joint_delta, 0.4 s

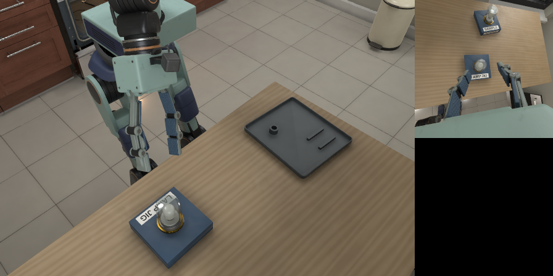R joints 4 16 -33 121 34 16 104, 481 -297 215, 44 -29 -85, 12 -92 38, 75. Torso joints 418. Base. Camera 842 -527 729, -47 46 -75, 71 71 -1

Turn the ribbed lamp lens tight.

done
